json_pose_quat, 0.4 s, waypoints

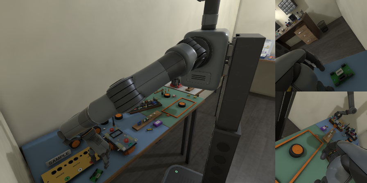R 267 -369 122, 0 1 -100, 12 99 1, 31, tips 17 14 109, 27 79 110, 6 44 75, -13 40 67. L 374 466 39, 1 0 -100, 100 10 1, 21, tips 25 -16 124, 26 -76 125, 6 -31 90, -12 -33 67. Base. Camera -37 802 632, 46 -78 -42, -87 -49 -4
{"right": {"position": [0.267, -0.369, 0.122], "rotation": [0.002, -0.059, -0.998, -0.003], "gripper": 0.031, "thumb": [0.017, 0.014, 0.109], "index": [0.027, 0.079, 0.110], "middle": [0.006, 0.044, 0.075], "ring": [-0.013, 0.040, 0.067]}, "left": {"position": [0.374, 0.466, 0.039], "rotation": [0.004, 0.672, 0.741, 0.004], "gripper": 0.021, "thumb": [0.025, -0.016, 0.124], "index": [0.026, -0.076, 0.125], "middle": [0.006, -0.031, 0.090], "ring": [-0.012, -0.033, 0.067]}, "base": [0.000, 0.000, 0.000]}

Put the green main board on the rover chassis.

{"right": {"thumb": [0.017, 0.013, 0.109], "index": [0.027, 0.079, 0.111]}, "left": {"position": [0.373, 0.479, 0.020], "rotation": [0.003, 0.672, 0.741, -0.010], "middle": [0.006, -0.034, 0.077]}}
